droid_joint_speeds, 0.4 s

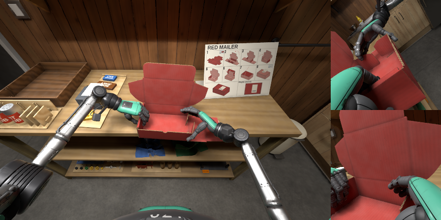R joints -5 16 -3 103 81 -47 -17, 453 -89 926, 8 84 -54, 94 12 33, 96, tips 15 -23 118, 21 112 120, 4 113 121, -10 111 119, -29 106 101. L joints 33 28 -27 77 87 -82 -76, 476 116 901, -1 -26 -96, 4 96 -26, 8, tips 15 -38 122, 21 -60 124, 4 -62 123, -12 -66 121, -27 -65 109. Torso joints 345. Base. Head 0 45. Camera 97 0 1402, 68 0 -73, 0 -100 0

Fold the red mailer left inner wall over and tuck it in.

[0.00, 0.00, 0.00, 0.00, 0.00, 0.00, 0.00, 0.00, 0.000, -0.010, -0.006, 0.000, 0.017, -0.010, 0.000, 0.014, -0.006, -0.001, 0.029, -0.017, 0.001, 0.024, -0.017, -0.09, -0.07, 0.26, -0.28, 0.43, -0.11, -0.38, 1.00, -0.001, -0.012, -0.007, 0.001, 0.004, -0.001, 0.000, 0.005, 0.000, 0.000, 0.008, -0.003, 0.000, 0.004, -0.002, 0.000, 0.000, 0.000, 0.000, 0.00, 0.00]
